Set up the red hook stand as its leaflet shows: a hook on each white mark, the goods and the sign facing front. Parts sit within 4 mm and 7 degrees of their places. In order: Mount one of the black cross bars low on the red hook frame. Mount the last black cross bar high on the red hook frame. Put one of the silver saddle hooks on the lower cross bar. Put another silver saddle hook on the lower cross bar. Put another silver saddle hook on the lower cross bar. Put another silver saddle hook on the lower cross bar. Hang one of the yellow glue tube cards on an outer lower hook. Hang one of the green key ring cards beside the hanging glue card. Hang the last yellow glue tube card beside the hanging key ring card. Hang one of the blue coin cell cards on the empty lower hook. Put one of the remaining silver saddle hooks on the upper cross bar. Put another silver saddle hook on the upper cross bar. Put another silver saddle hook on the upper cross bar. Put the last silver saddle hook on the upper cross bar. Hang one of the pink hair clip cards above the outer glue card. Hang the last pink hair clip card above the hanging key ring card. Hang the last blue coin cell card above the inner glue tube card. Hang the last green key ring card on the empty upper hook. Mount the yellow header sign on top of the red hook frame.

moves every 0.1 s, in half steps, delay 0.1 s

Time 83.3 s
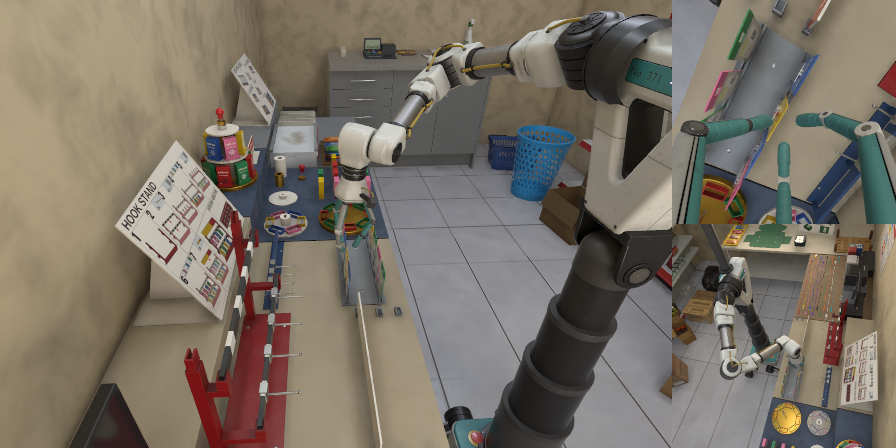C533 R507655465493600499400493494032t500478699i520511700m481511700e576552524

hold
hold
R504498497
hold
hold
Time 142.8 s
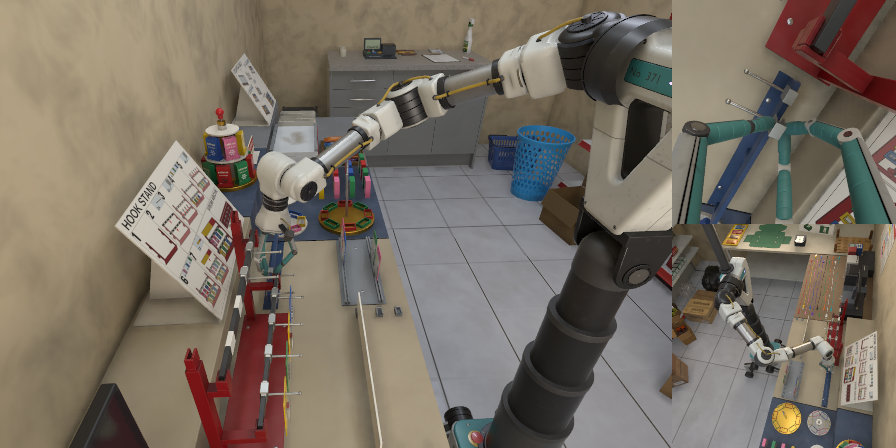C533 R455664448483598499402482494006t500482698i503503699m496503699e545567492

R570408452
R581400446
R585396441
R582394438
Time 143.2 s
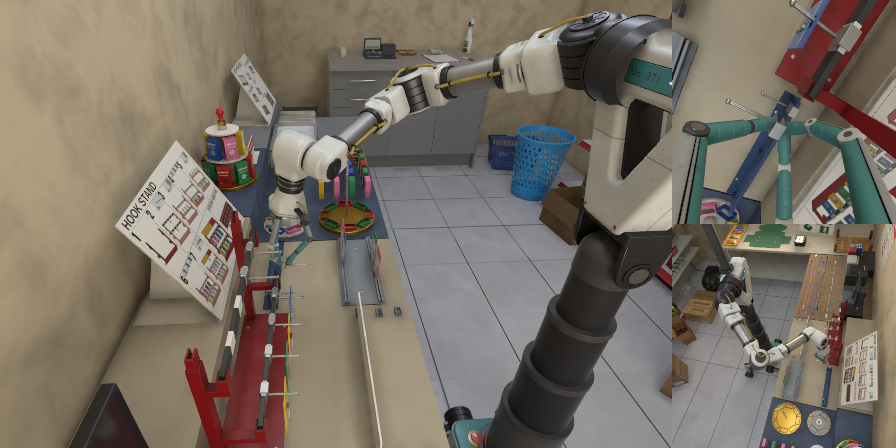C533 R467647440482598499402482494006t500482698i503503699m496503699e548561499

R571392429e493466509
R555392419e479464493
R529394407
R507400396
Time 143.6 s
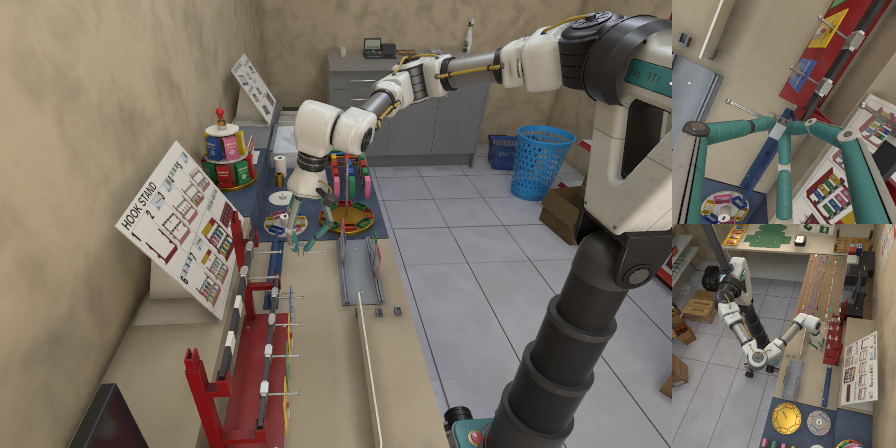C533 R479628428482598499402482494006t500482698i503503699m496503699e548556502

R486410387
R471422381
R458440377
R447454372e435478384
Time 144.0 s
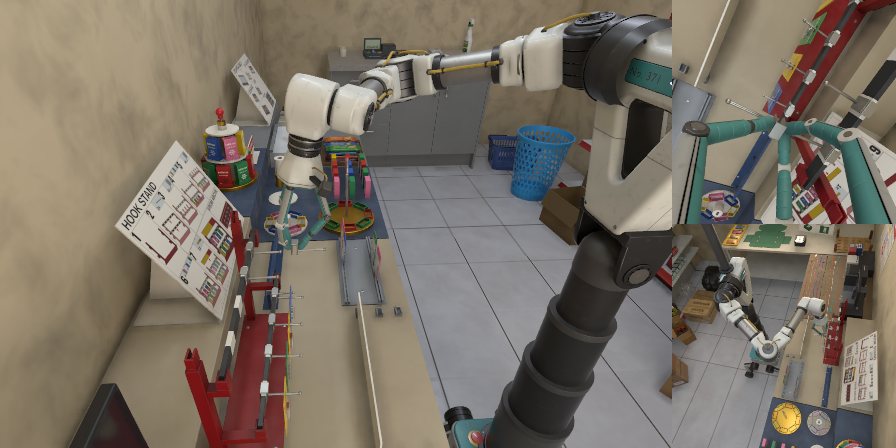C533 R476613408483598499402483494006t500482698i503503699m496503699e537551489

R443468371e442480377
R439478371e449480370
R440484377e459480372
R444488391500500502500e471482381
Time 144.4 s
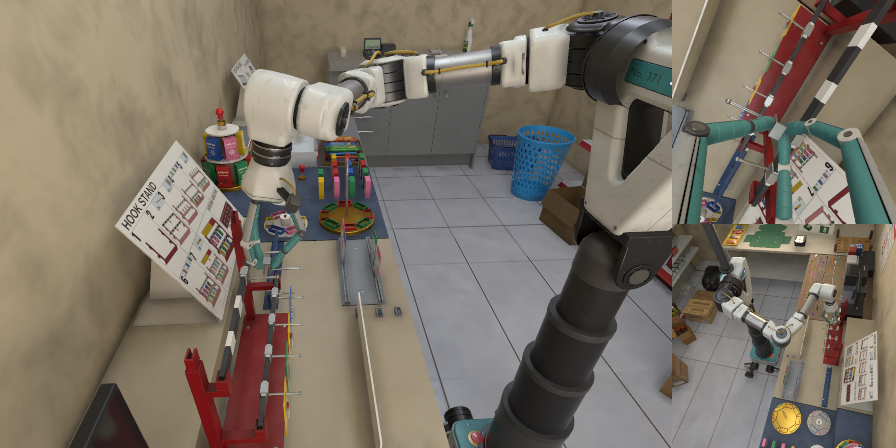C533 R467609388484599499402484494006t500482698i503503699m496503699e526548466

R456498421
R467508452
R481510479
R491506493
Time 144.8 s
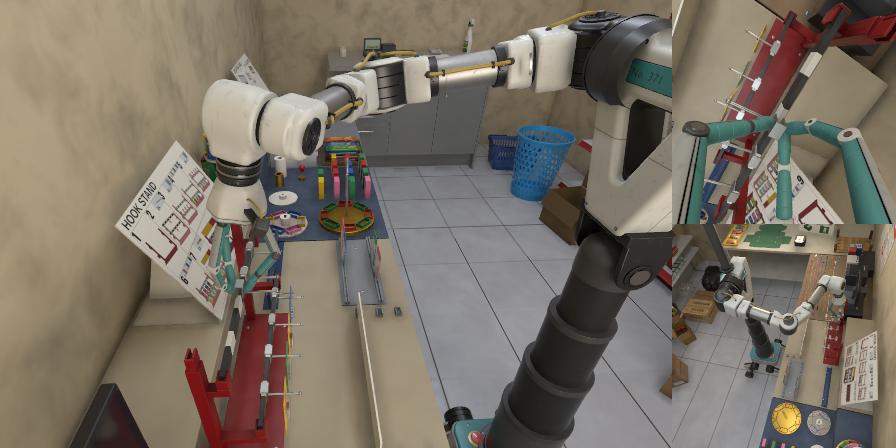C533 R458608372484599500401484494006t500482698i503503699m496503699e522545448

hold
R502500500
hold
hold
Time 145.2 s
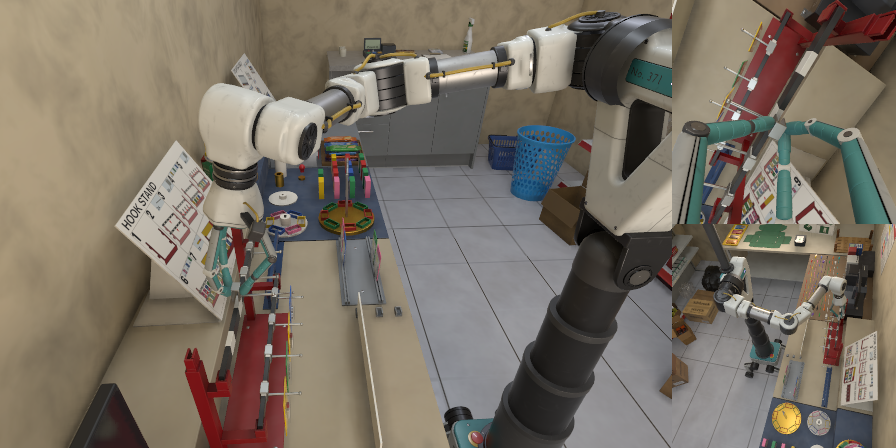C533 R456609372483599499402483494006t500482698i503503699m496503699e522546447

hold
R503498495
R503500493500498500500
R503504493
R503506495
R504510497
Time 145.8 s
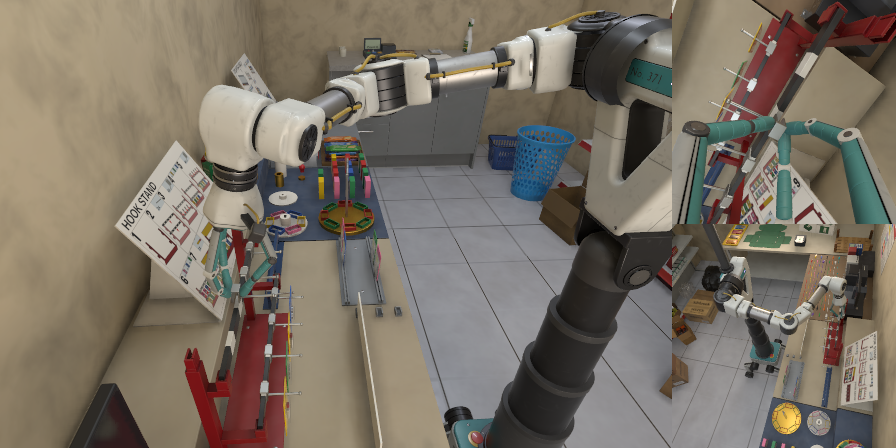C533 R456610371483599499402483493006t500482698i503503699m496503699e522546447

R504512499
R502510500
R502504498
hold
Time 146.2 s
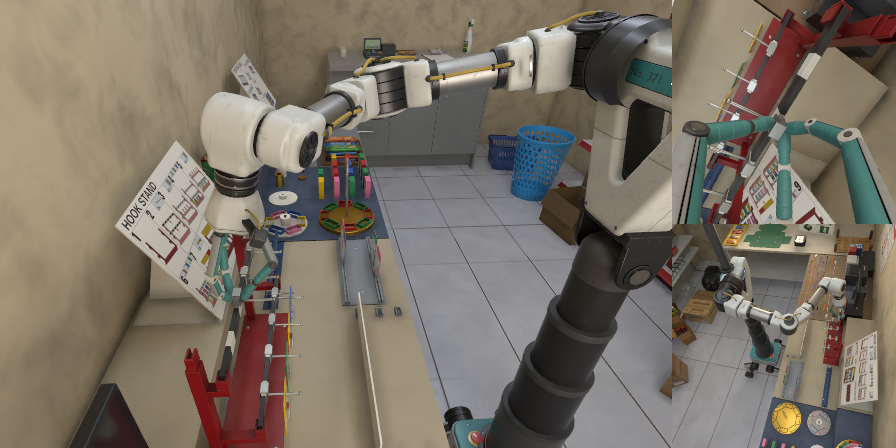C533 R456612371483599499402483493006t500482698i503503699m496503699e522547447

hold
hold
R502508500
R502520500
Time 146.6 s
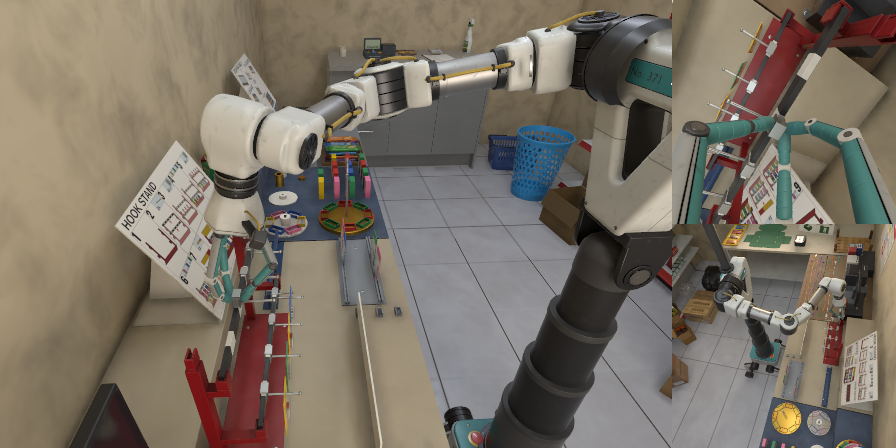C533 R456612371483599499402483493006t500482698i503503699m496503699e522547446

R502526500
R502524500
hold
R504504497
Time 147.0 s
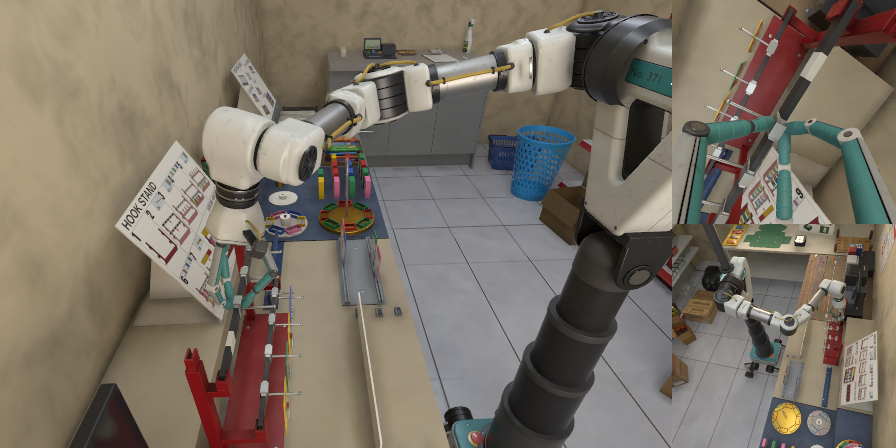C533 R456617371483599499402483493006t500482698i503503699m496503699e523550446

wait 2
Rm523486488
Rt500514496i483489492m517489492
Rt500505499i494496498m506496498
R502496498t500499500i501500500m499500500
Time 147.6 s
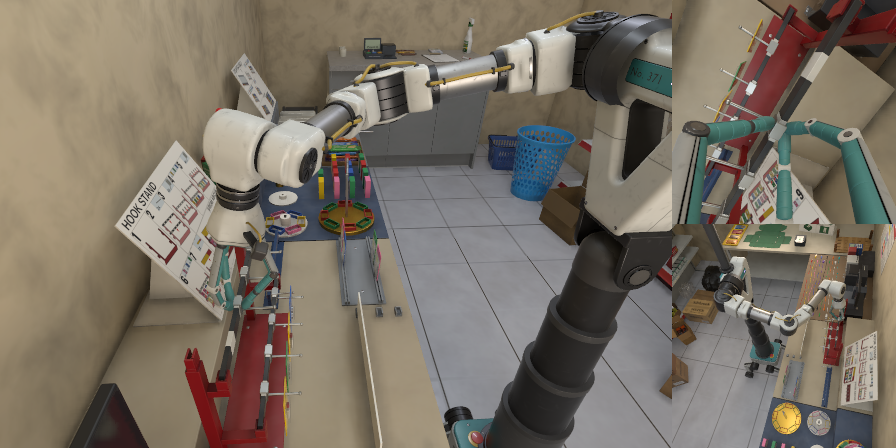C533 R456617371483599499402483493006t500482698i503503699m496503699e523550446

Rt500499500i501500500m499500500
R502494498t500498499i501500499m499500499
R506480497t500498499i502500499m498500499
R508464503t500494500i506503499m494503499
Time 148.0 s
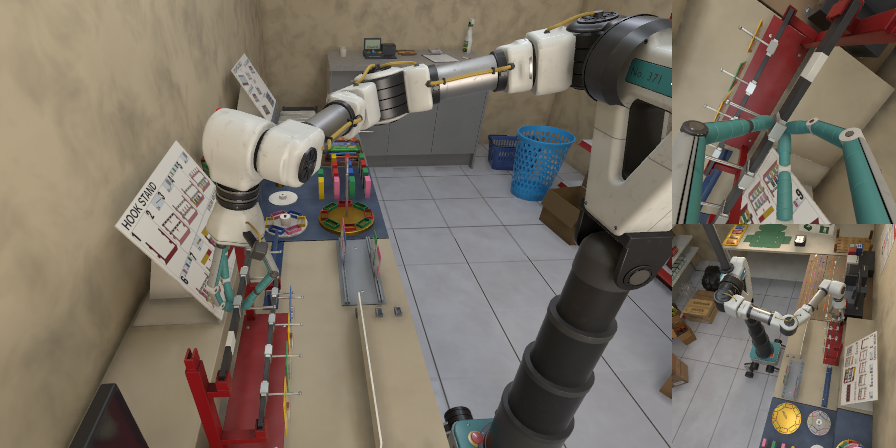C533 R456617371483599499402483493011t500479699i505505700m494505700e523550446

R513456522t500489501i518509500m483509500
R519460550498500500500t500492501i518509500m484509500
R526470581496500499500t500497501i511505501m490505501e513492593
R533478606493500497500t500502500i502501500m498501500
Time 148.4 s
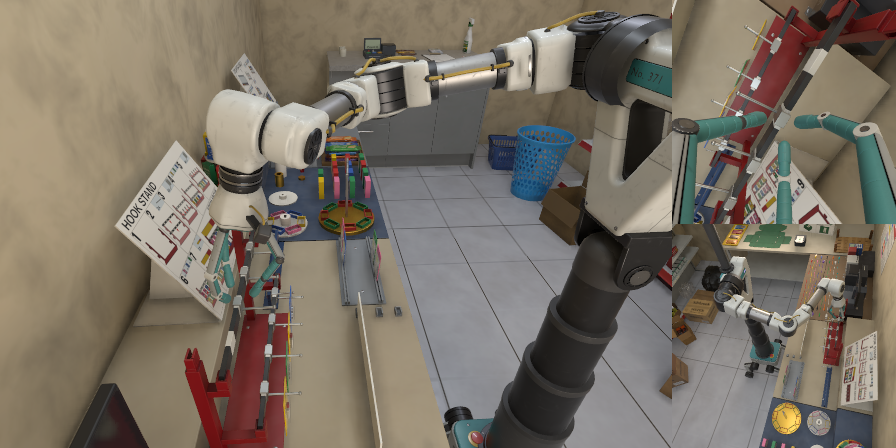C533 R457612373483598499402483493034t500470699i517510699m483510699e523548451

R538482622492500497500t500503500
R538488626491500495500t500504500
R534496624489500495500
R530508623489498495500e559504617
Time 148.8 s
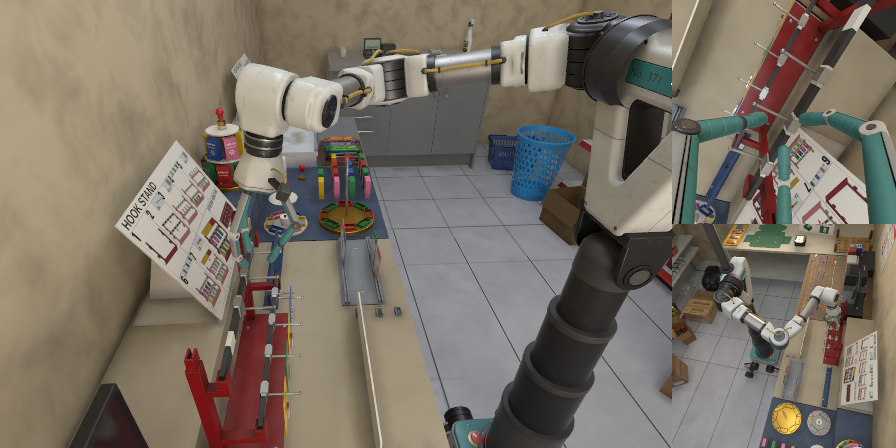C533 R463608395484598493402483494041t500472699i523513699m477513699e529548474

R526524622489498495500
R521534620487498496500
R519550617487500494500
R514560611487500494500
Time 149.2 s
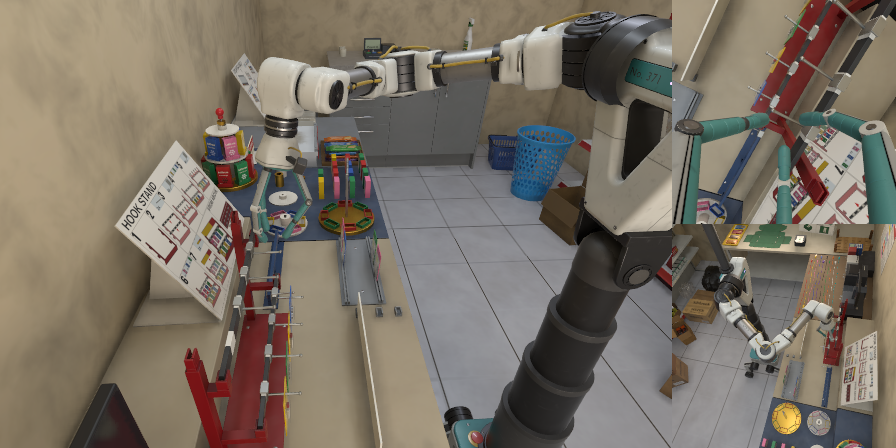C533 R468611417486598486401485494040t500474699i523513699m477513699e540550494

R507572602487500494500
R499584591487500496500
R488598572487498496500
R477608554487498496500e516532502
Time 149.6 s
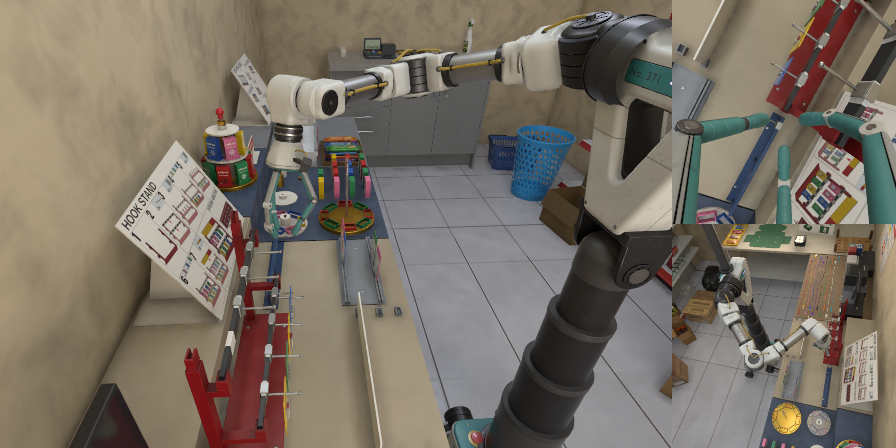C533 R469622434490597479401488495040t500474699i523513699m477513699e551554506

R466614531488500498500e495540479
R457616512490500497500e480544458
R453616495492500499500e467550440
R452614489492500499500
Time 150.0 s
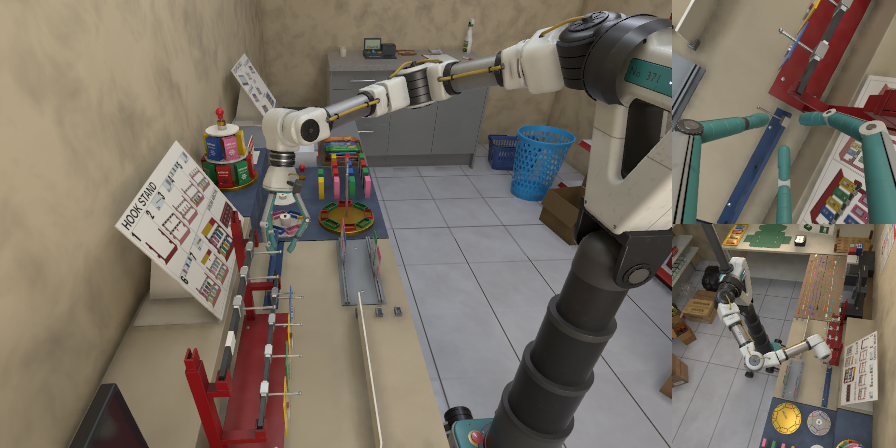C533 R463644443493595470400491495040t500474699i523513699m477513699e551560503

R460610486
R468602488496500501500
R483578492
R493556497
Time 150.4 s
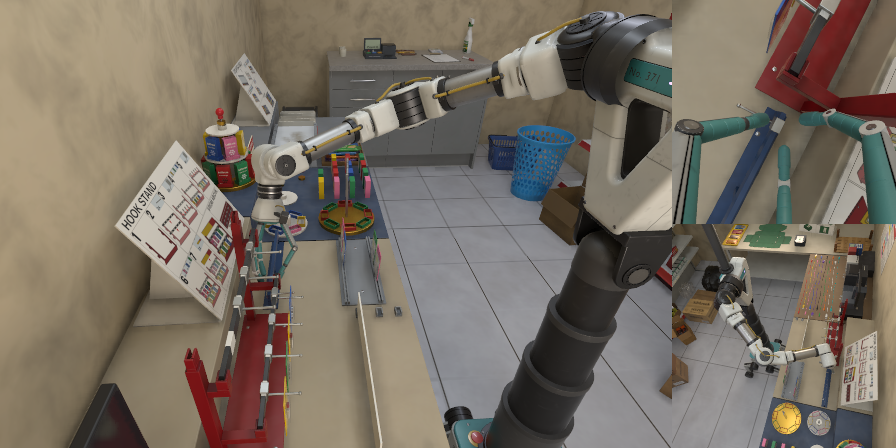C533 R455664440494594465400492495040t500474699i523513699m477513699e545569490

R502528498
R504512499
hold
hold
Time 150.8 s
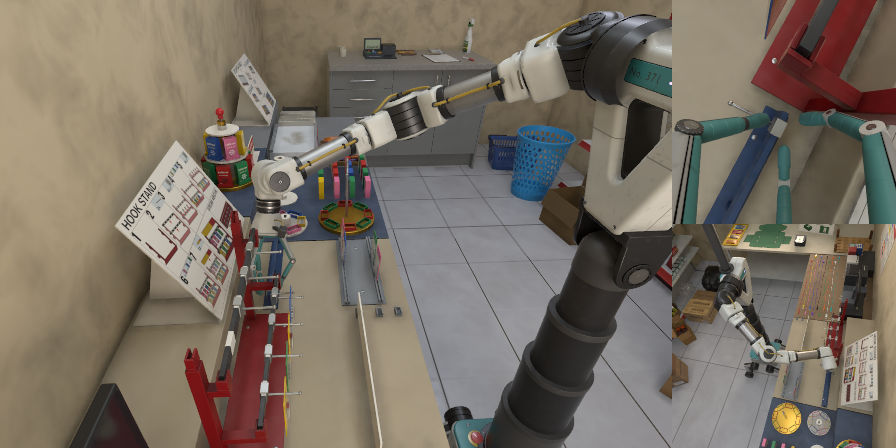C533 R454672440494594465400492495040t500474699i523513699m477513699e544573485

hold
hold
R502500498500502500500t500504500i496498500m503498500
R500502498
R500502498502502500500t500504500i496498500m503498500
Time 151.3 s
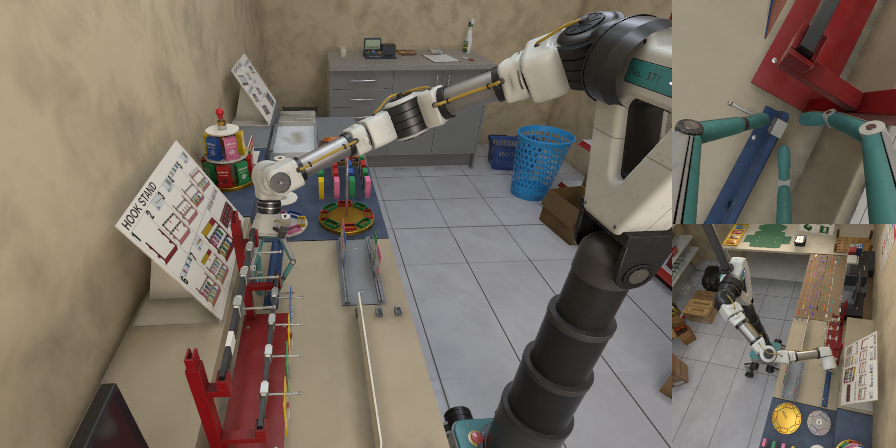C533 R454673440494594465400492496038t500475699i522513699m478513699e544573485

Rt500504500i496498500m503498500
Rt500504500i496498500m503498500
Rt500504500i496498500m503498500
Rt500499500i496497500m503498500
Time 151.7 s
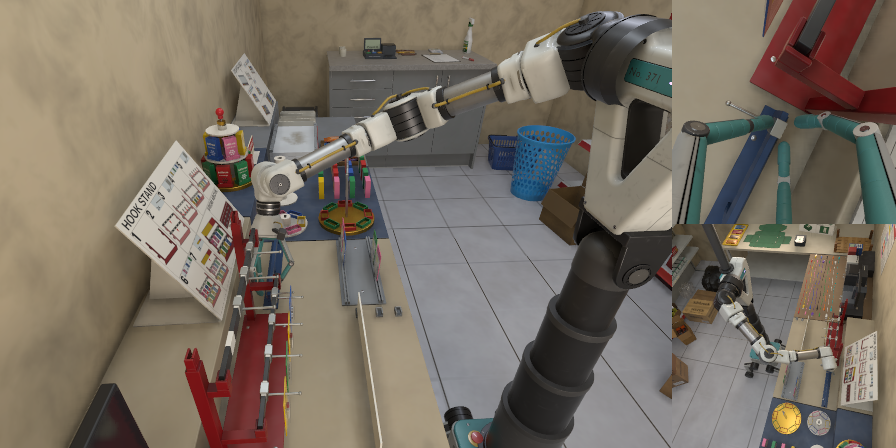C533 R454673440494594466400492496027t500480699i517510699m482510699e544573484

Ri496497500m503498500
R502496498i496497500m503498500
Ri496498500m503498500
Ri496498500m503498500
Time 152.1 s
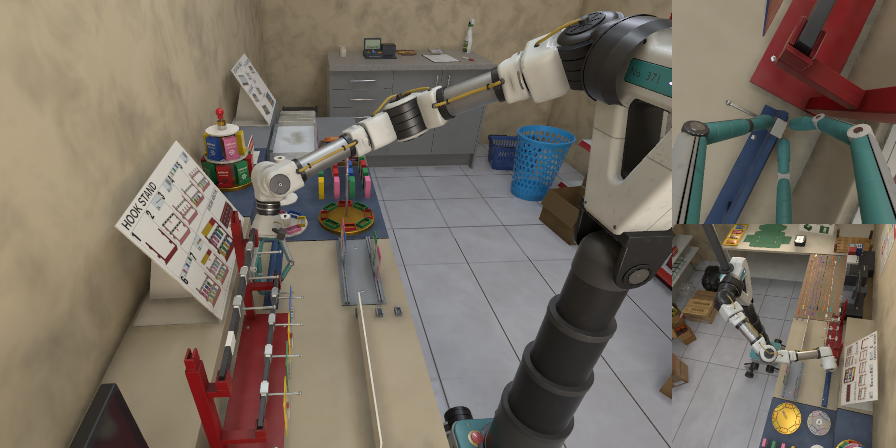C533 R454673440494594466400492497022t500479699i512507699m485508699e544573485

Ri496498500m503498500
Ri496498500m503498500
Ri496497500m503498500
Ri496497500m503498500
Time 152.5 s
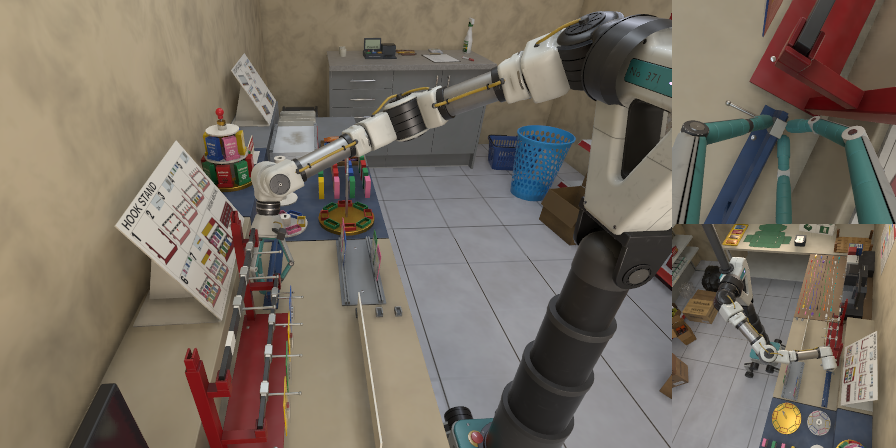C533 R454673440494594466400492496015t500479699i507505699m490506699e544573484

Ri500499500m503498501
Ri501500500m504498501
Rm504498500
Rt500501500i497498499m502499499
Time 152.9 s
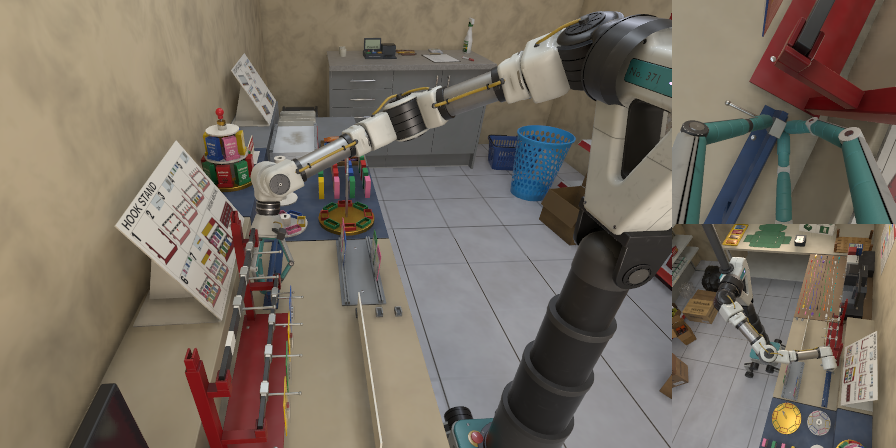C533 R454673440494594466400492496012t500478699i505504700m493504700e544573484

Rt500508498i489493495m510494495
R506498499t500516495i480488490m518489490
Rt500520493i476486487m524486487
R506496499t500518494m523487488
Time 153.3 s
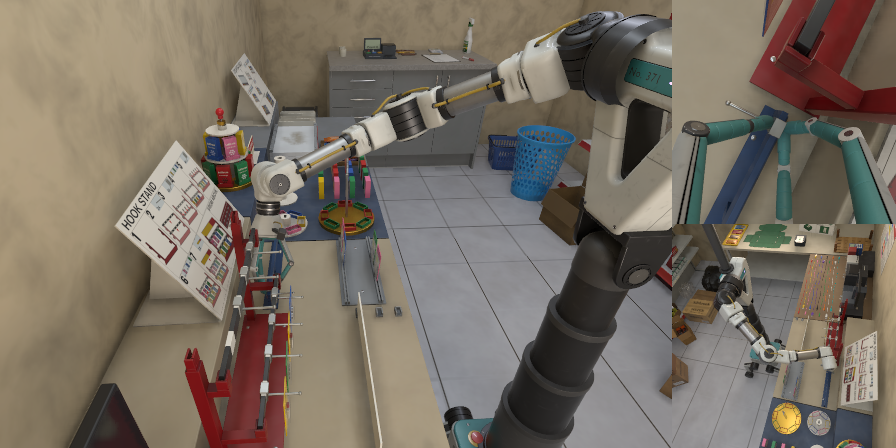C533 R454673440494594466400492496007t500480699i504503699m495503699e544573485

hold
hold
hold
R504478497
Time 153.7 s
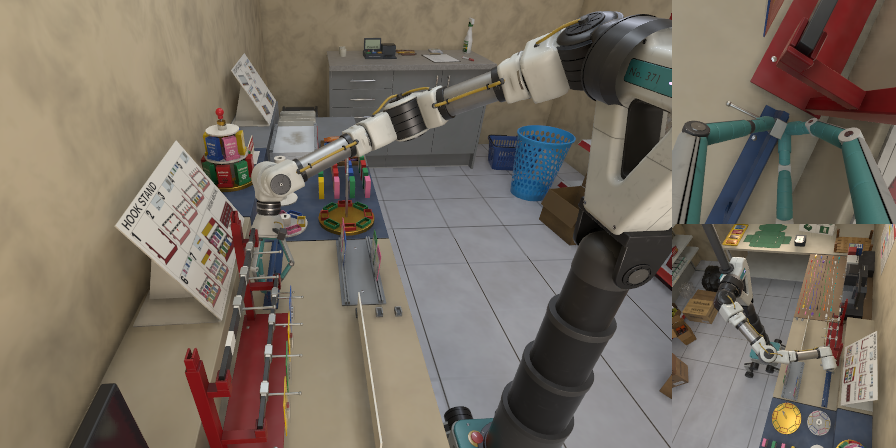C533 R454673440494594466400492497006t500482698i504503699m496503699e544573485

R504460497
R506442497
R510434499e505470532
R526420498
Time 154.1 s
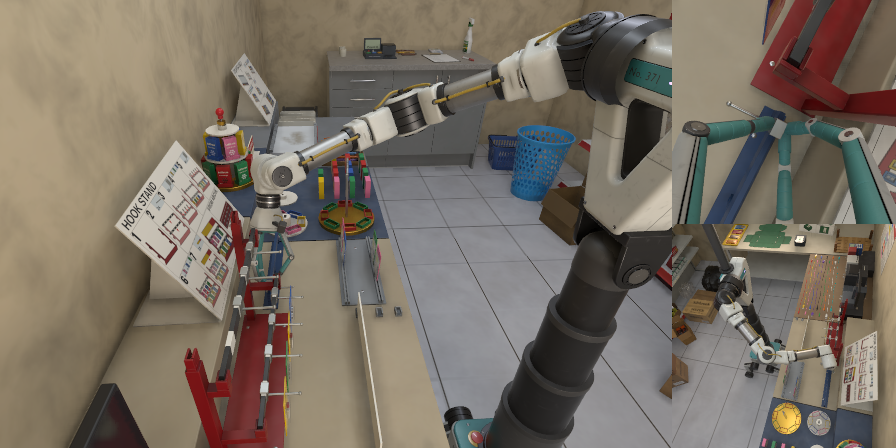C533 R455667440494594466400492497006t500482698i504503699m496503699e545571488

R542404498
R562386497
R572370496
R575364485498500498500
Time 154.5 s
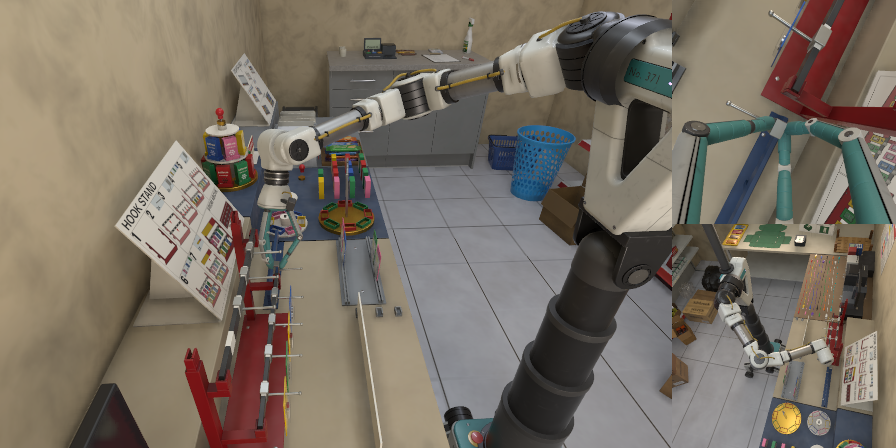C533 R462650440493594467400491497006t500482698i504503699m496503699e550565499

R571362474e532444554
R561370447
R547378420
R529398391
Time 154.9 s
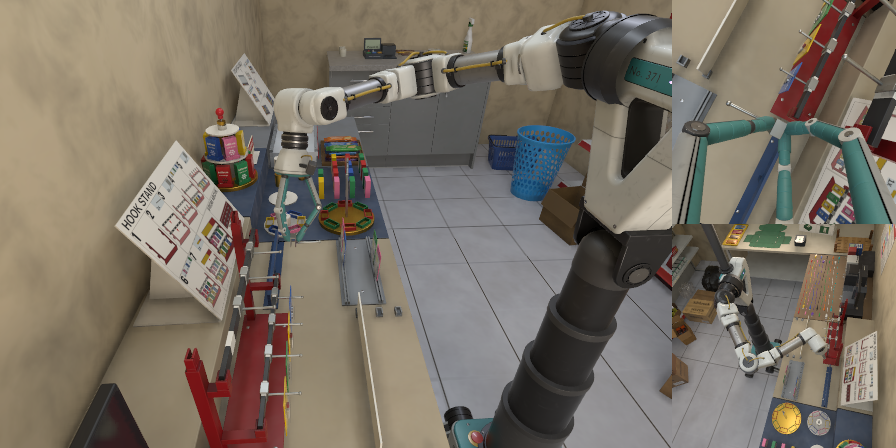C533 R473629437493594466400491497006t500482698i504503699m496503699e556555510

R510418371
R493442355
R482458349e423500412
R476468348e423498402
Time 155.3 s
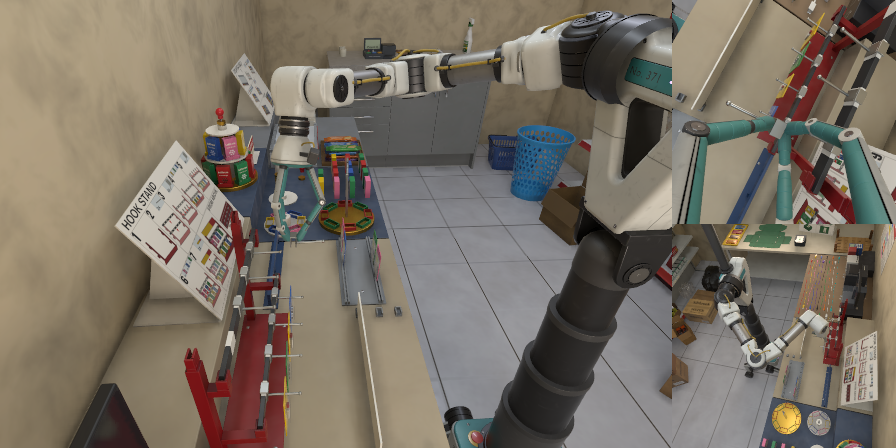C533 R475613412494594466400492497006t500482698i504503699m496503699e548553502

R472470346e426496393
R472472348e433496388
R474474348e439492384
R472472348
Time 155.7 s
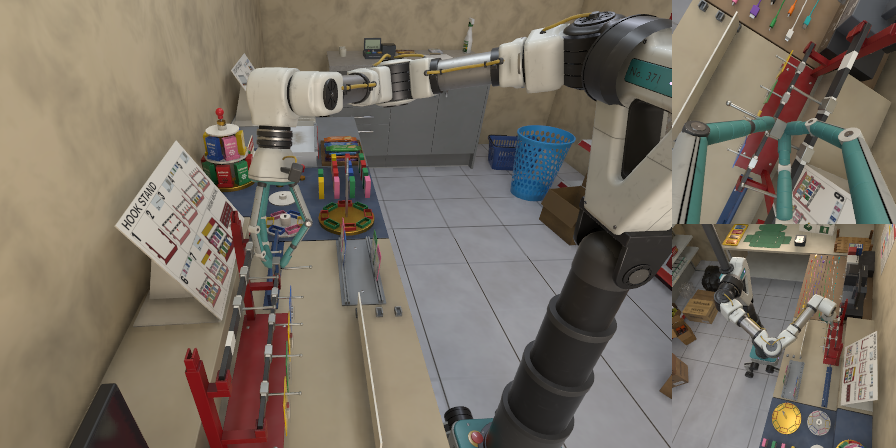C533 R471608388494594466400493497006t500482698i504503699m496503699e534552483

R470478351
R460490364
R451508386
R453520424
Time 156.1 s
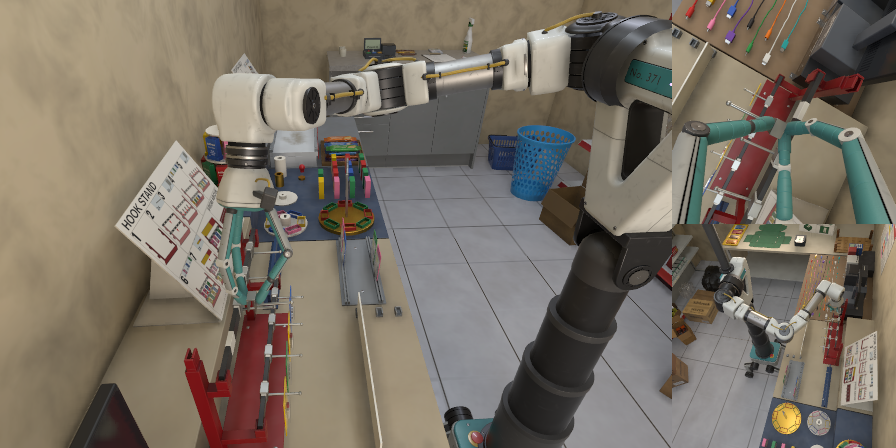C533 R464605360495594466400493496006t500482698i504503699m496503699e524550459

R464524459
R480518485
hold
R500502500
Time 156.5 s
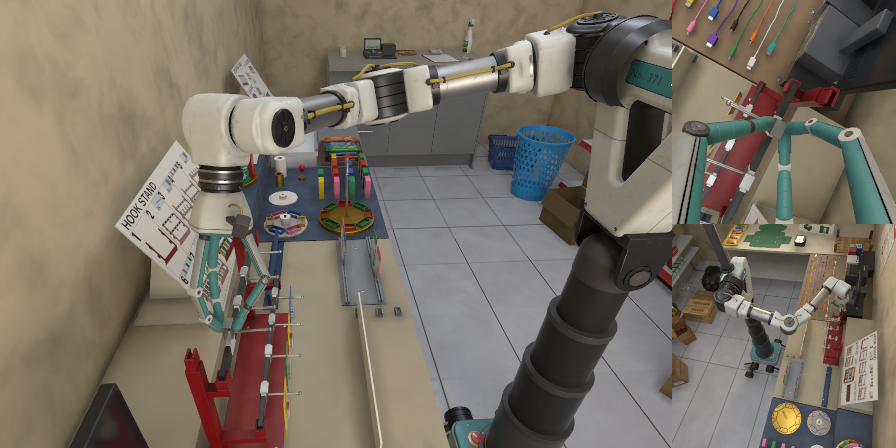C533 R457609352494594466400493497006t500482698i504503699m496503699e523550445

Rt500517494
R502500498500502502500
hold
R504498497
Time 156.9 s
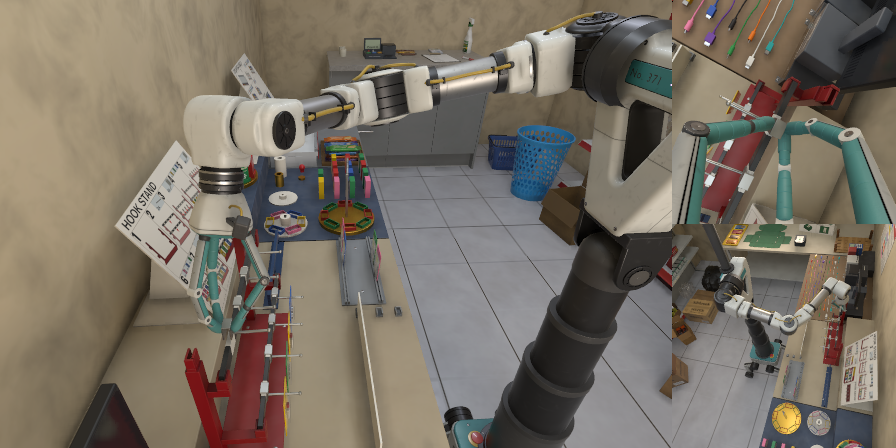C533 R457609352494594466400492497006t500482698i504503699m496503699e523550446

hold
hold
R504500497500498500500
R504502497
R504504497
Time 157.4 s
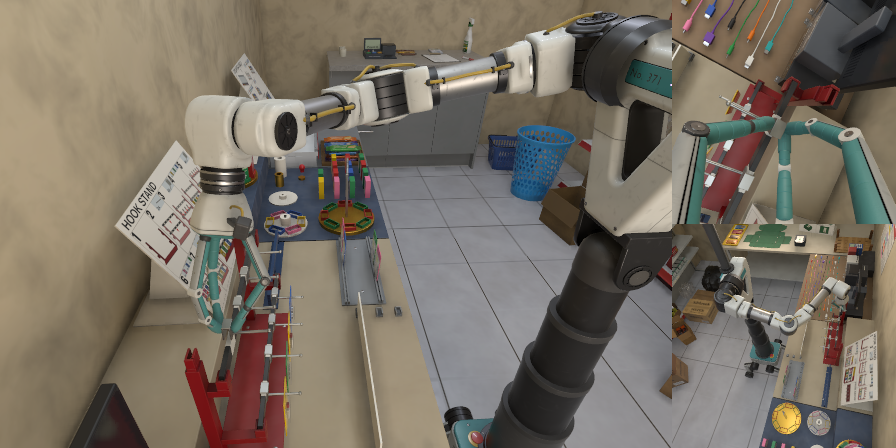C533 R457610352493594466400492497006t500482698i504503699m496503699e523551446

R504504497
R504508497
R504512497
R502510498
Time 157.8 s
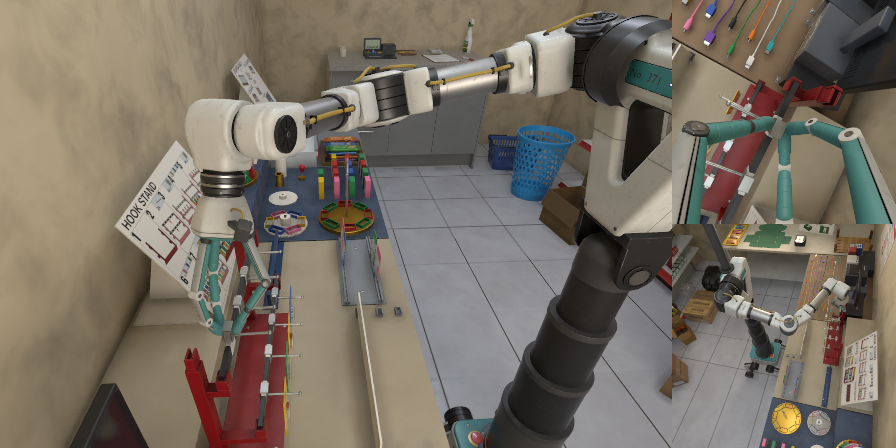C533 R457611352493594466400492497006t500482698i504503699m496503699e523551446

hold
hold
R504498499
hold
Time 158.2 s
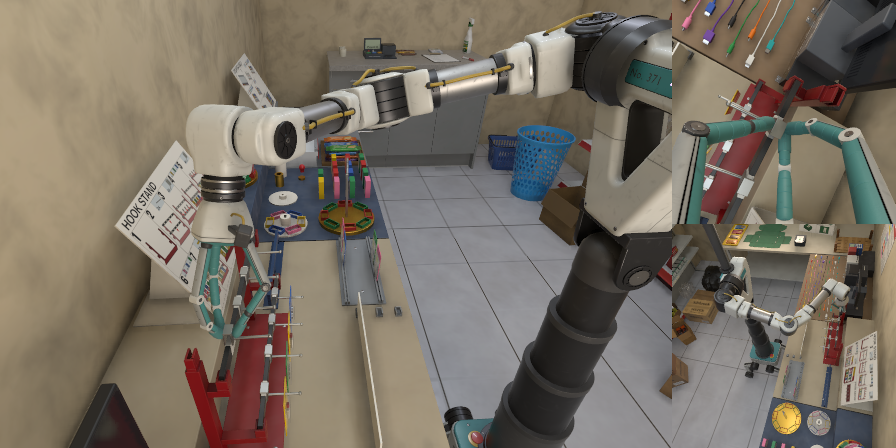C533 R457612352494594466400492497006t500482698i504503699m496503699e523552445

hold
R502508498
R502520498
R504526497e501506496
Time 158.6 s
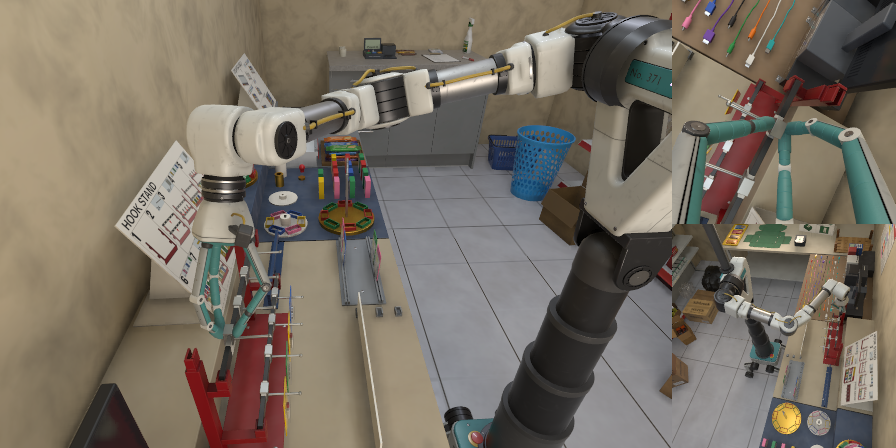C533 R457613352493594466400492497006t500482698i504503699m496503699e523552446

R502524498
hold
R504506497
hold
